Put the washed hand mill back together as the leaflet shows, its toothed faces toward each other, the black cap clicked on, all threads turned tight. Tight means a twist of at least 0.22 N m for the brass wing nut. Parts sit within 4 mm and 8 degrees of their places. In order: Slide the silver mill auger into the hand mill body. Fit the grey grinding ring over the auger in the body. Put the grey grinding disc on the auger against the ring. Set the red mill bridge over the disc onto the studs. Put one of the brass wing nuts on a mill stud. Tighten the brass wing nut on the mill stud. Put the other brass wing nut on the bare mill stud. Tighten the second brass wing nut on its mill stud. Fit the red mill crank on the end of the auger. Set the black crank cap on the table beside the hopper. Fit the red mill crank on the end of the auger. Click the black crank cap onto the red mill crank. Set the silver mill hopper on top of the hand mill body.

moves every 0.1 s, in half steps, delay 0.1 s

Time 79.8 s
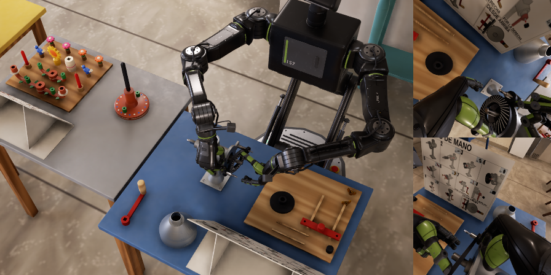C553 R503875500544589515463533413000t521544580i517546624m506544574r490540567l478538560e481837589 L521883504425528560489406531096t512510623i524398625m506399626r490460566l479461559e628847509

L485498516
Lt505495501
Lt506494502
Ri496529505
L490502510t506494502
Ri496530504 L499502506t507493502
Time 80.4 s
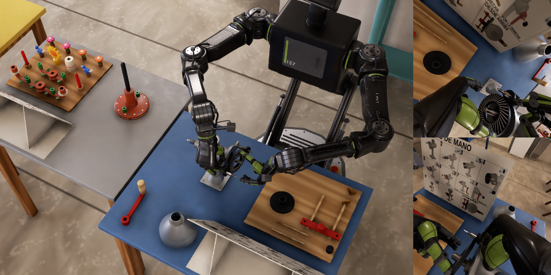C553 R503874500544589514463532413000t521544580i517547624m506544574r490540567l478538560e481837589 L521882505425527560490405530096t512510623i524398625m506399626r490460566l479461559e627847509

Ri495532504 L508500501
Ri495533504 L511500498499500496500t507493502
Ri496527505 L511502494
Ri496524505
Ri497521505 Lt502495501
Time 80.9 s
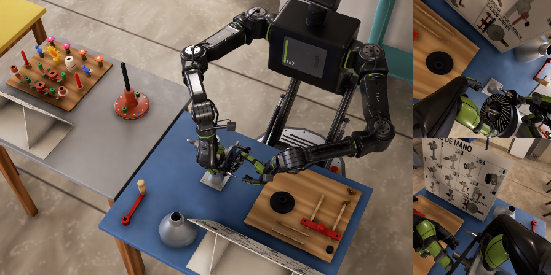C553 R504874500544589514463532413000t521544580i517550623m506544574r490540567l478538560e481837589 L523882505426528561489405531093t518507625i524398625m506399626r490460566l479461559e629847509

Ri497519505 L494500501t501495501
Ri497518505 L485500505t500495501
Ri497517504 L482502507
Ri497522505 L484502509t501495502
Ri498516504
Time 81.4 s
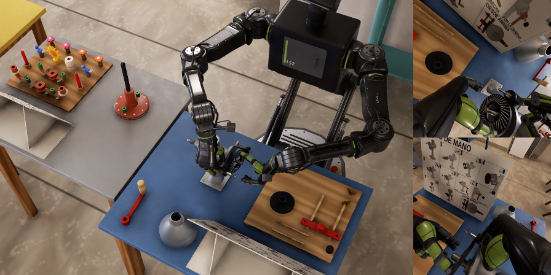C553 R503875500544589514463532413000t521544580i517547623m506544574r490540567l478538560e481837589 L521883505425528560489405531094t515508624i524398625m506399626r490460566l479461559e628847509

Ri497516505
Ri497519505 L499500506t504494502
Ri498513504 L508500501t505494502
Ri498516505 L512500500
Ri498515505 L513500496
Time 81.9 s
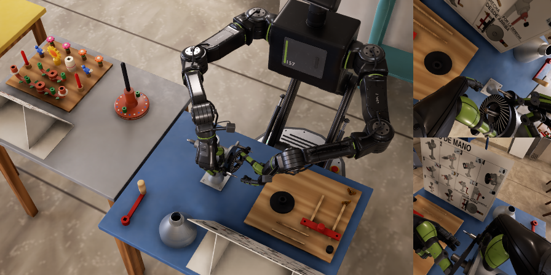C553 R503875499544589514463532413000t521544580i518546623m506544574r490540567l478538560e481837589 L522883504425528561489405530094t516507625i524398625m506399626r490460566l479461559e629847509

Ri498509504 Lt502495501
Ri498511504
Ri499508503 L495500503
Ri499507502 L488500508t500495501
Ri499509502 L484500509
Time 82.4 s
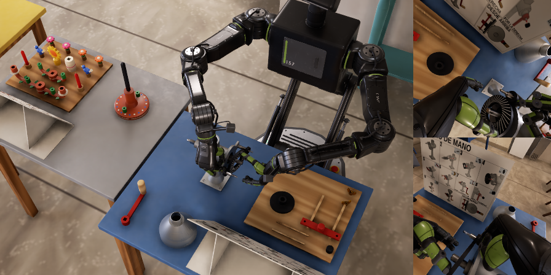C553 R503875499544589514463532413000t521544580i518544623m506544574r490540567l478538560e482837589 L522883504426529560489406531094t517508624i524398625m506399626r490460566l479461559e629847509

L486500512
L488500512
Ri499509503 L492500511
Ri498512504 L501500506
Ri499506503 L508500501t504494502
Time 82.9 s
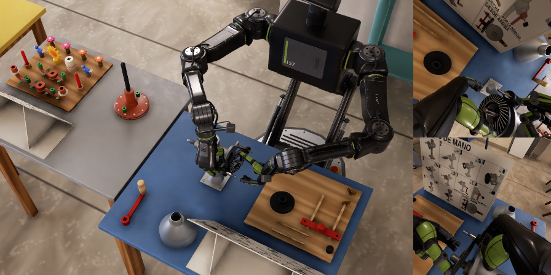C553 R503875499544589514463532413000t521544580i518544622m506544574r490540567l478538560e481837589 L521883504425528560489405530094t513508624i524398625m506399626r490460566l479461559e628847509

Ri498510504 L512500500
Ri499504502 L513500498
Ri499505502 L511500498t502495501
Ri500502501 L504500499
Ri499504502 L495500503t500496501
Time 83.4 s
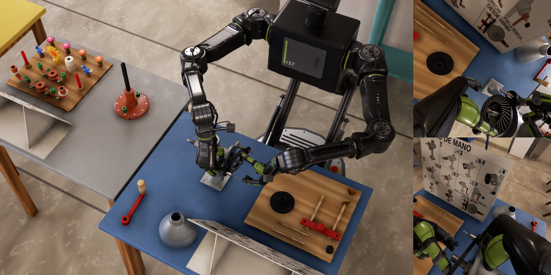C553 R503875499544589514463532413000t521544580i518543622m506544574r490540567l478538560e481837589 L523883504426528561489405531093t517507625i524398625m506399626r490460566l479461559e629847509

Ri500503502 L488500508
Ri500502501 L486500510t500495501e480490500
Ri500500501 L486500512e481492503
Ri500501500
Ri501500500
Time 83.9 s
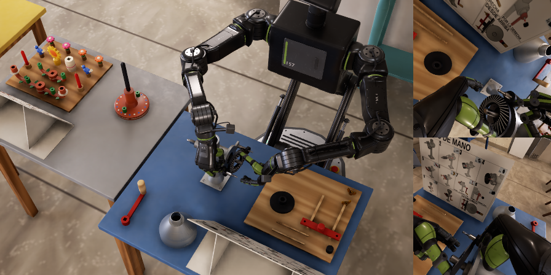C553 R503875499544589514463532413000t521544580i518542622m506544574r490540567l478538560e481837589 L521883504425528560489405530095t514509624i524398625m506399626r490460566l479461559e628847509

Ri500500499 Lt504495501
Ri500501500 L494500513t505494502
hold
Lt505494502
Lt506494502
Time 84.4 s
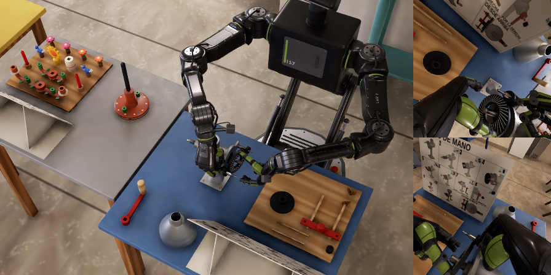C553 R503875499544589514463532413000t521544580i519541621m506544574r490540567l478538560e481837589 L521883504425527560490405530095t513508624i524398625m506399626r490460566l479461559e628847509

Ri500499500 L498500510
L505500505
Ri500498499 L510498502t505494501
Ri501497499 L515500497
L518500493
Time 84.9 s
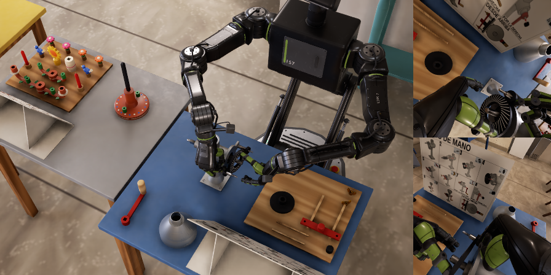C553 R503875499544589514463532413000t521544580i518541621m506544574r490540567l478538560e481837589 L522883504426528561489405530094t517507624i524398625m506399626r490460566l479461559e629847509

Ri501496499 L518500491
Lt500497501
Ri500497498 L509496497t497503500
Ri500497498 Lt497505499
Ri500498499 Lt497503499
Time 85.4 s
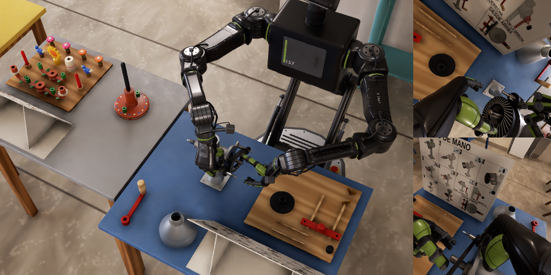C553 R503876499544589514463532413000t521544580i519539621m506544574r490540567l478538560e481837589 L524883503426529560488406531092t517505625i524398625m506399626r490460566l479461559e630846509

Ri499502500
Lt499501500
Ri499502501 L506498501
Ri499502501 L508498499
Ri499501501
